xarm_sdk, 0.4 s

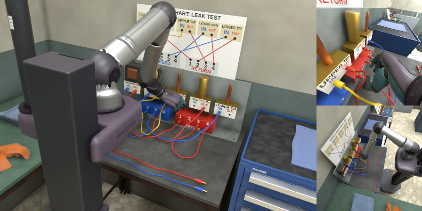R 616 -40 139, 49 -2 -87, 6 -100 6, 17, tips 17 24 107, 17 68 108, 6 43 74, -10 40 65, -22 39 60. Base. Camera -554 -469 802, 80 36 -47, 44 -90 5
arm.set_servo_cartesian([615.9, -40.3, 139.1, 175.8, -29.3, 5.8])
arm.set_gripper_position(151)
arm.move_thumb(17.5, 23.6, 106.5)
arm.move_index(17.2, 67.9, 108.0)
arm.move_middle(5.7, 43.4, 74.1)
arm.move_ring(-10.3, 40.2, 65.5)
arm.move_little(-21.7, 38.8, 59.8)
base.move(0.0, 0.0, 0.0)

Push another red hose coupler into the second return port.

arm.set_servo_cartesian([529.9, 68.7, 161.4, 179.0, -26.5, 26.1])
arm.set_gripper_position(129)
arm.move_thumb(17.1, 25.9, 106.6)
arm.move_index(16.7, 68.2, 108.1)
arm.move_middle(5.7, 43.5, 74.3)
arm.move_ring(-10.3, 40.3, 65.1)
arm.move_little(-21.0, 38.7, 59.1)
